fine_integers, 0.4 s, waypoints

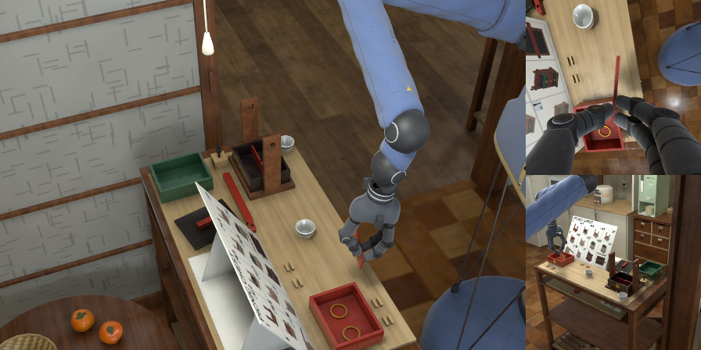R 608 195 161, 14 0 -99, -99 3 -14, 0, tips 0 -10 176, 15 12 177, -15 11 178. Base. Camera 951 1257 1478, -8 -71 -70, -99 12 -1
60835,19491,16070,-21173,21734,-1434,0,0,-1029,17578,1517,1166,17748,-1517,1124,17786,0,0,0

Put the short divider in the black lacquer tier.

67162,6908,20456,-16614,26175,-921,0,0,617,16753,1517,-189,17166,-1517,-392,17145,-1,1,2
